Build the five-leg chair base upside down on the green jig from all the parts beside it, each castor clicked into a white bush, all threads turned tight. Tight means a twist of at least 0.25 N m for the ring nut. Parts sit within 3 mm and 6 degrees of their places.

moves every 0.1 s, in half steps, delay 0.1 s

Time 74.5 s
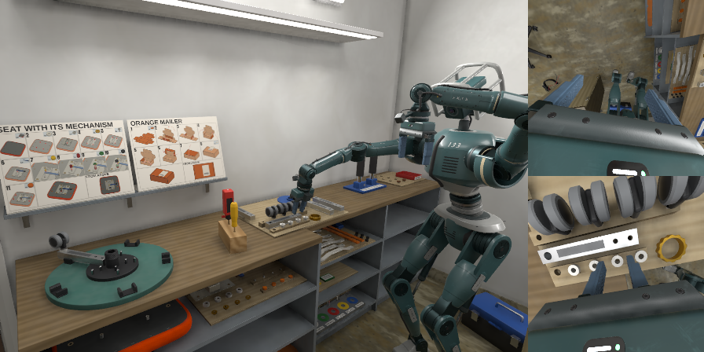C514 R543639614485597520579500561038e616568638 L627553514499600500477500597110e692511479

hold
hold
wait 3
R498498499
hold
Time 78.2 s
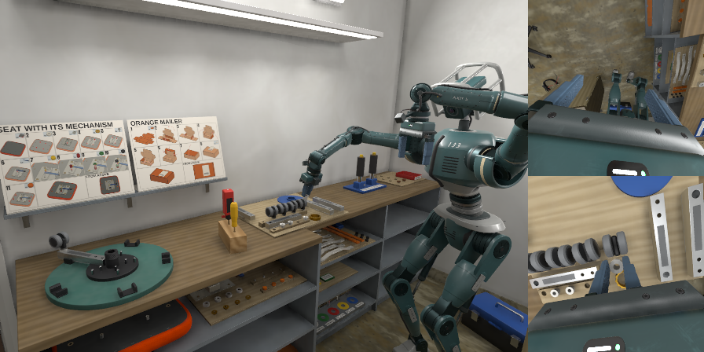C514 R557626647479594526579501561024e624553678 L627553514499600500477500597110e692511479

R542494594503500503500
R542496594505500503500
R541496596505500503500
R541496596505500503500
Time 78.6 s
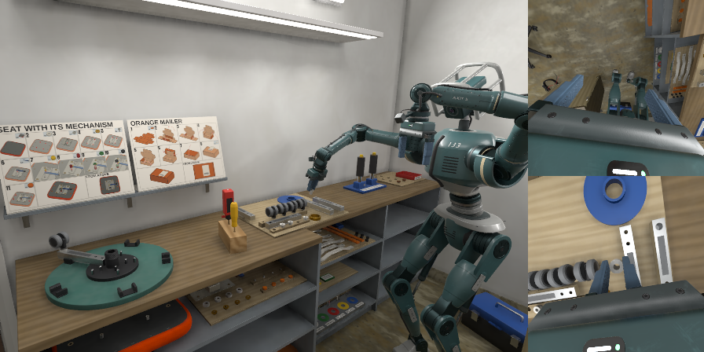C514 R567625671477593529579501561024e640553700 L627553514499600500477500597110e692511479

R540502591505500503500
R537512586506500502500
R530530568504500501500
R518550542
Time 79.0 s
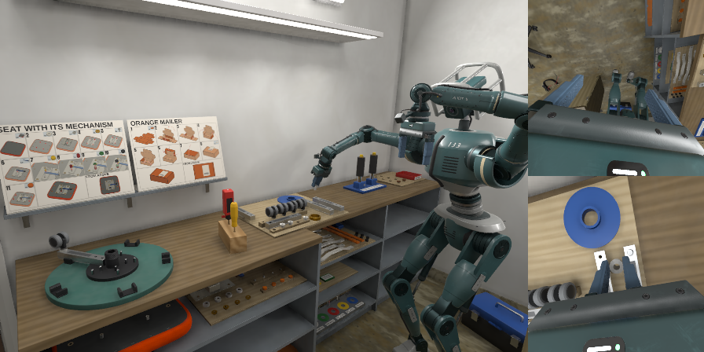C514 R575626688475591532579500561024e651556709 L627553514499600500477500597110e692511479

R511556521502500501500
R504546507
R500528500
R498512499
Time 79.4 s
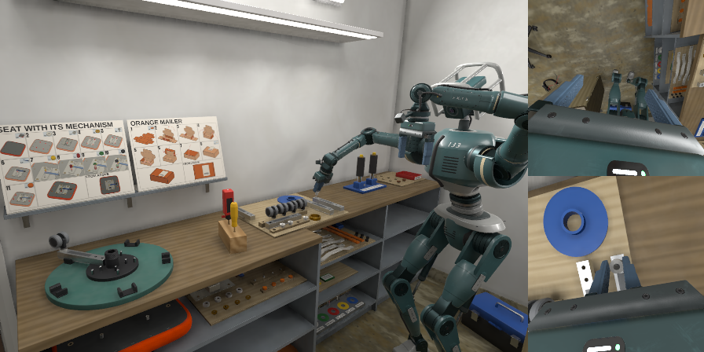C514 R578637694474591533579500561024e653559710 L627553514499600500477500597110e692511479

hold
hold
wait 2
R499504502
R501510504500502500500
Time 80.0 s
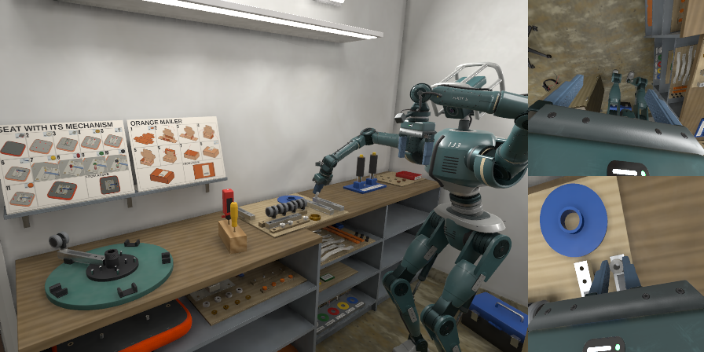C514 R578638694474591533579500561024e652559710 L627553514499600500477500597110e692511479

R501512502
R501508498
R503506495
R506504493
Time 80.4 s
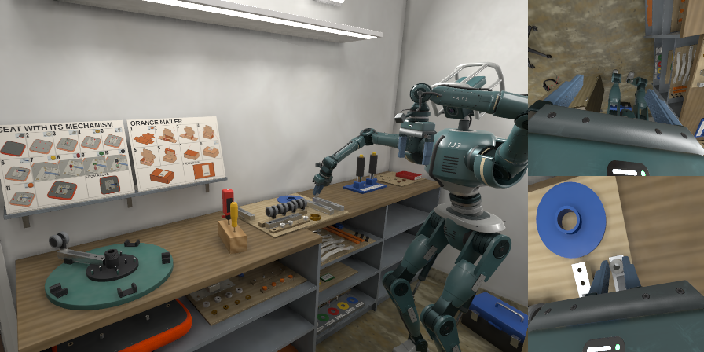C514 R578640695474591533580500561024e652559709 L627553514499600500477500597110e692511479

R506504493497500497500
R503502497493500494500
R500502500486500490500
R497504505481500487500
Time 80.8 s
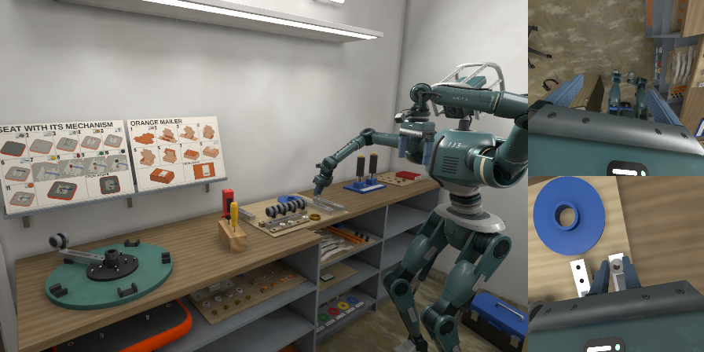C514 R579641693476592531579500561024e652559709 L627553514499600500477500597110e692511479

R498510506485500488500
R498512506492500492500
R499512504497500497500
hold
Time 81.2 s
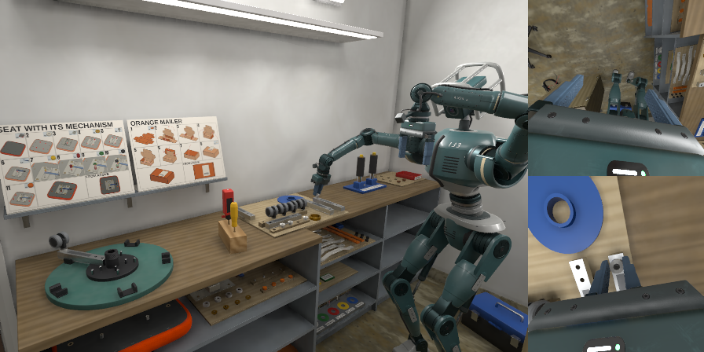C514 R578641694484597521579500561024e651559709 L627553514499600500477500597110e692511479

hold
R501526504501500498500
R503540505
R507550506
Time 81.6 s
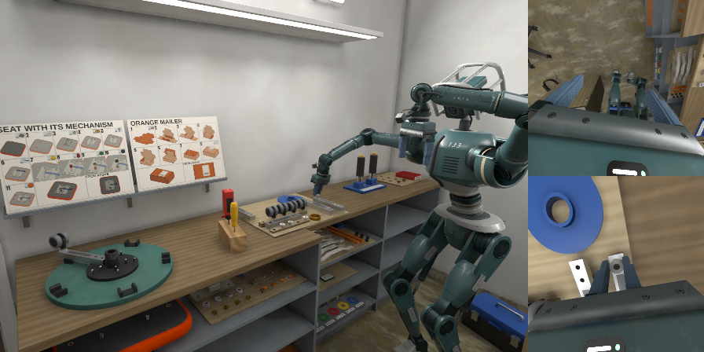C514 R578642694484597520579500561024e651560709 L627553514499600500477500597110e692511479

R511558507499500496500
R510552509
R509536506
R505518505501500498500
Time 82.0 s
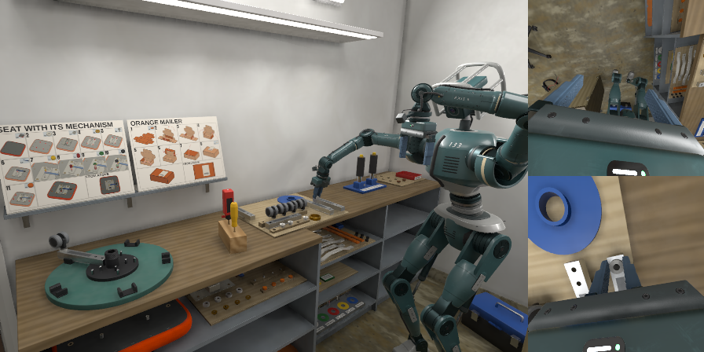C514 R578645694484597520579501561024e650560708 L627553514499600500477500597110e692511479

R499500504502500499500
R499496502
hold
R500496500
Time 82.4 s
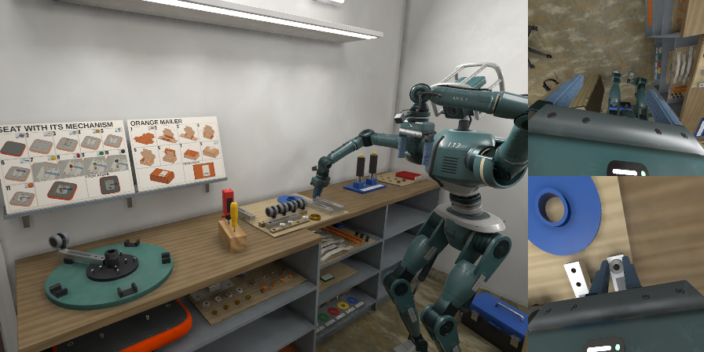C514 R578645694485597520579500561024e650561709 L627553514499600500477500597110e692512479

hold
R500500500500500500529
hold
hold
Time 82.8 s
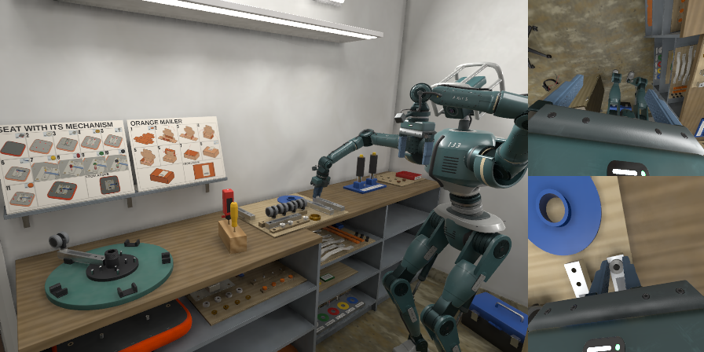C514 R578645694484597521579500561026e650560709 L627553514499600500477500597110e692511479

R500500500
hold
hold
R500498500
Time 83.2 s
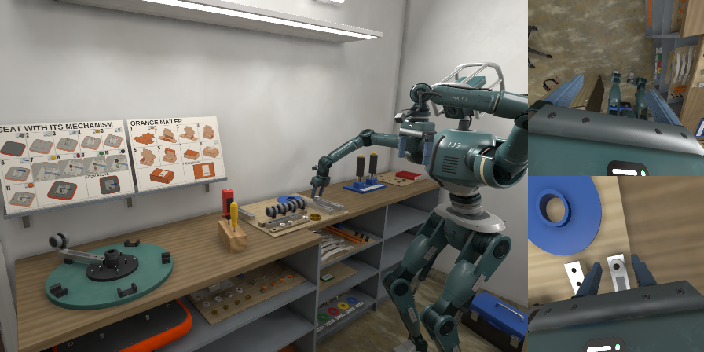C514 R578645694484597521579500561053e650560709 L627553514499600500477500597110e692511479

R498484499
R495466495
R483452477
R468446455498498499500
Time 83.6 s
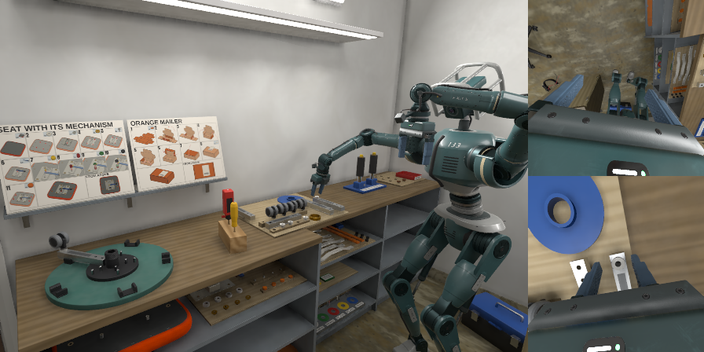C514 R577640693484597521580500561053e651560709 L627553514499600500477500597110e692511479

R451458433497496497500e452478463
R439470418497496497500e430478442
R435476411499496498500
R437478409499496498500
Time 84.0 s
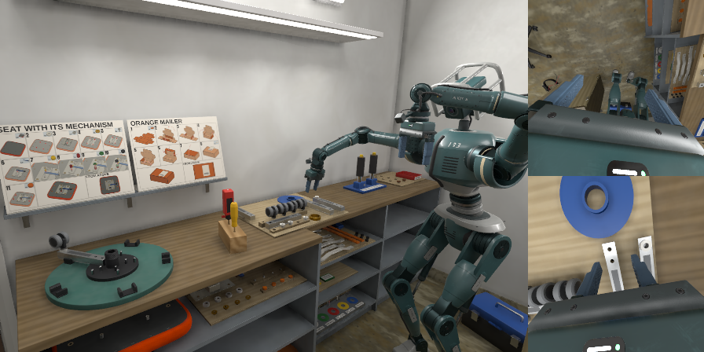C514 R566631678485597518578500563053e641556701 L627553514499600500477500597110e692511479

R438480412496496499500
R436478413496496499500
R436478413499496498500
R436480411498496499500
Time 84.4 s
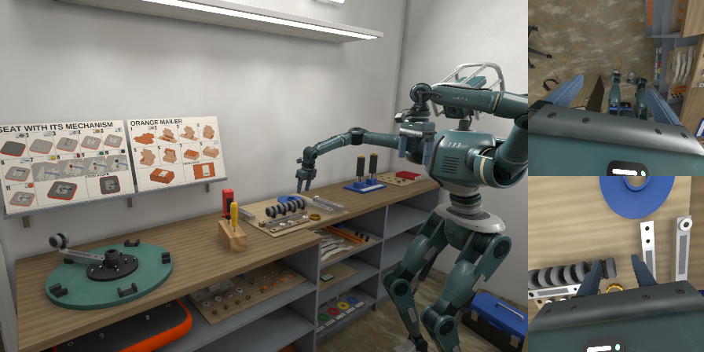C514 R552626658487598516576500565053e627555684 L627553514499600499477500597110e692511479

R439488416498496499500e456508391
R443496425498496499500
R463514451498496499500
R486530482
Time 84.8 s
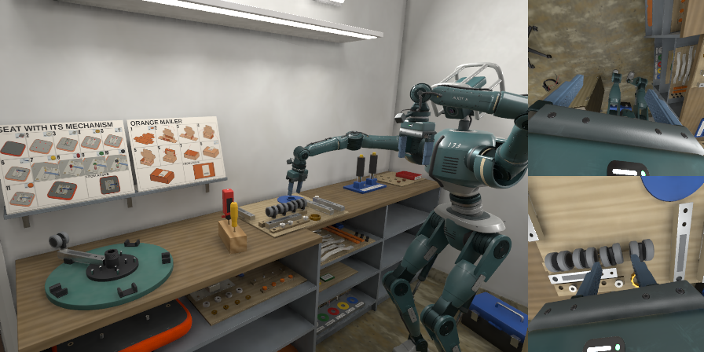C514 R539624640487598514574500568053e617558660 L627553514499600500477500597110e692512479

R496522501
hold
hold
hold
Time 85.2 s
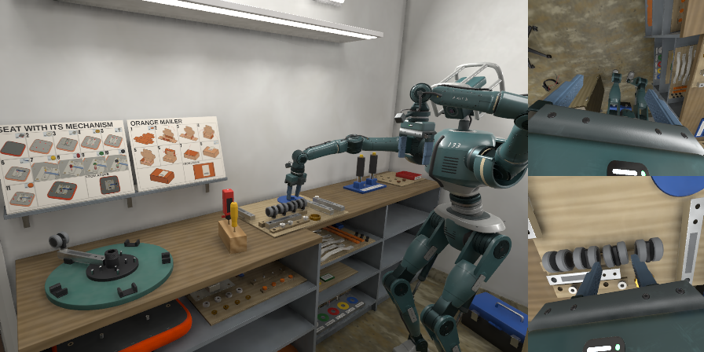C514 R539628639488598514573500568053e616561655 L627553514499600500477500597110e692512479

hold
R500516500500498500500
R501534498500496500500
R501546498
R500548500
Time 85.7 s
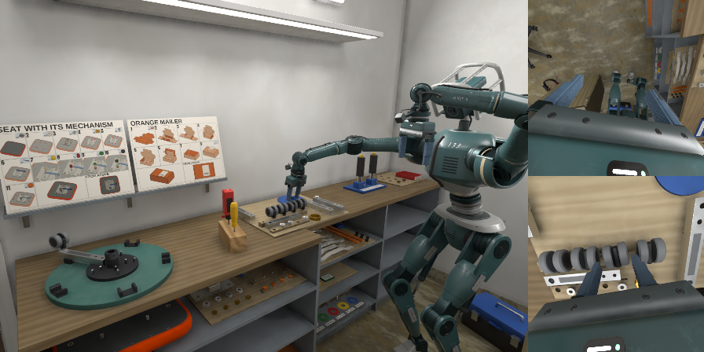C514 R539632639487598513573500569053e616563655 L627553514499600500477500597110e692512479

R500544500
R500536500
R500520500
hold
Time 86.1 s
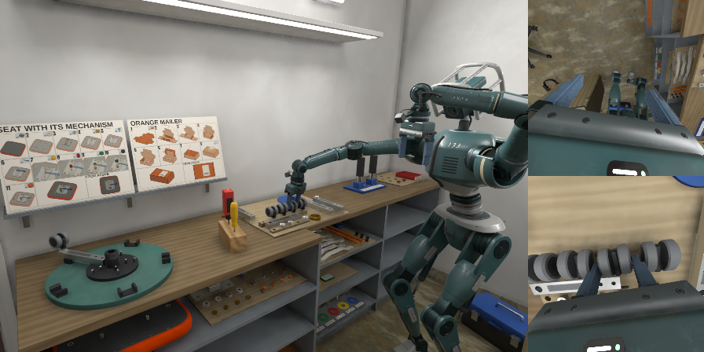C514 R538641639487598513572500569053e616569652 L627553514499600500477500597110e692512479

hold
hold
R500502500
R500500500
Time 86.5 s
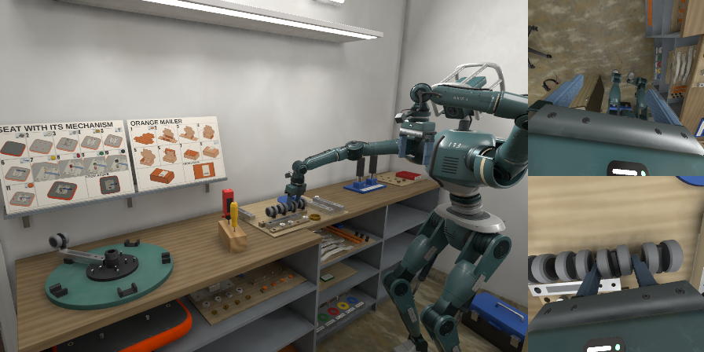C514 R538641639487598513572501569052e616570652 L627553514499600500477500597110e692512479

hold
hold
R500500500500500500460
R502500501500500500460
R500498500500500500460
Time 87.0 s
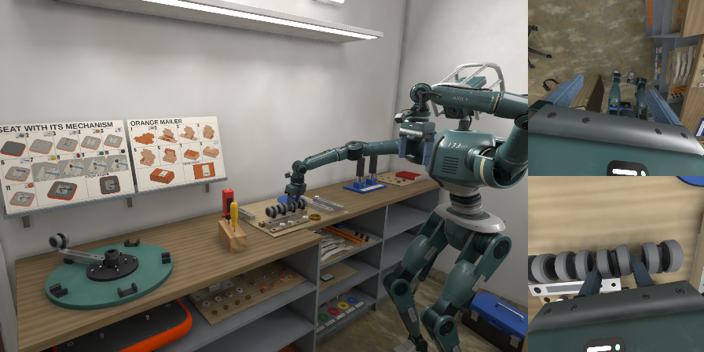C514 R538641639487598513572500569048e616570652 L627553514499600500477500597110e692512479

R500498500500500500490
R500490500500500500490
R499474502500500500490
R499456502
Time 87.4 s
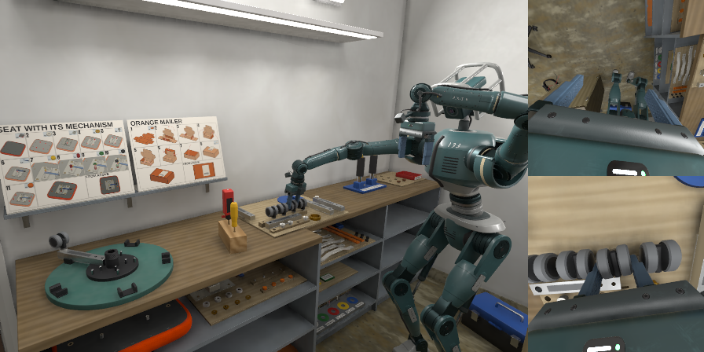C514 R538640639487598513572500569047e616569653 L627553514499600500477500597110e692512479

R499440504
R504430509e501454521 Le498500499
R508426517
R519434530500502500500
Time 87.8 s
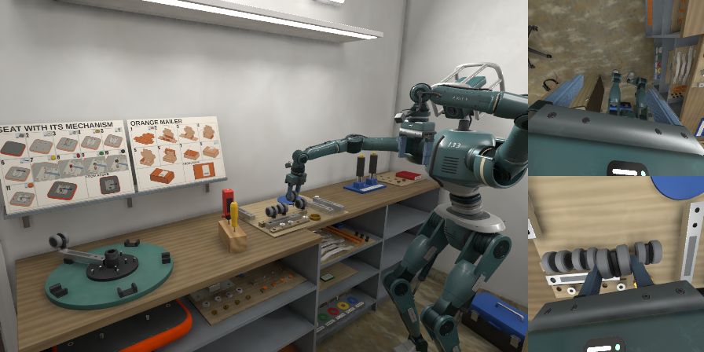C514 R539624641487598513572500569047e617559659 L627553514499600500477500597110e692512479

R533444548502504501500
R545460565502504501500
R556482579502504501500
R563500585502504501500e551484596
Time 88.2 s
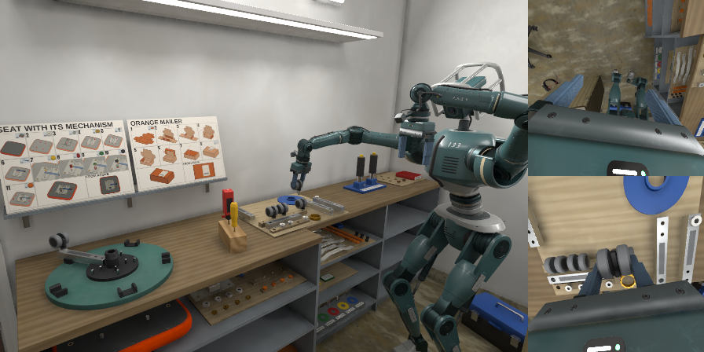C514 R547615653486598515574500567047e621553673 L627553514499600500477500597110e692512479

R564508587503504503500e559490592
R565512589503506503500e564502587
R566514588502506501500e565508577
R564514587502504501500e569510570
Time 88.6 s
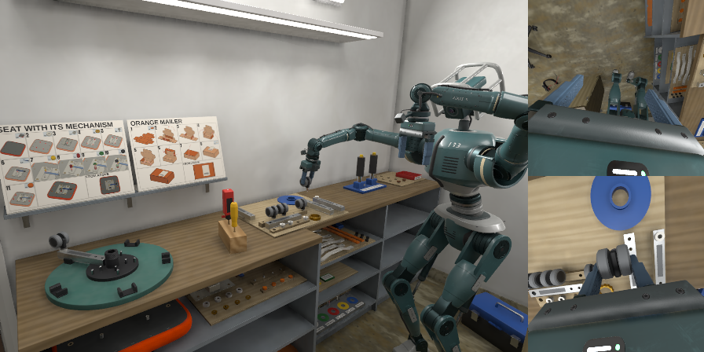C514 R561617672485597518577501564047e634551694 L627553514499600500477500597110e692512479

R564512589504504501500
R560520580504506501500
R551534567
R533542546502502501500
